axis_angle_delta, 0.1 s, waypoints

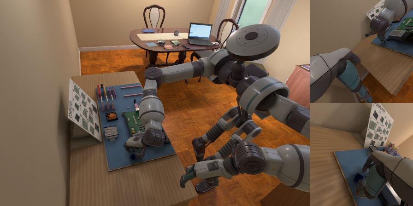R 760 72 38, -1 0 -100, 59 -81 -1, 18, tips 24 31 133, 25 85 135, 9 54 92. L 557 415 237, 0 1 -100, -94 34 1, 119, tips 22 14 152, 30 -130 154, 6 -130 154. Base. Camera 918 674 949, -31 -72 -63, -94 33 9

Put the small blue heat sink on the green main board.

right position: 0.0 -0.1 -1.3; gripper: 1.9; thumb: 0.1 -0.1 0.1; index: 0.0 0.0 0.0; middle: 0.0 0.0 0.0
left position: 0.1 0.0 0.0; rotation: 0.22 0.12 0.97 0.1
base: 0.0 0.0 0.0
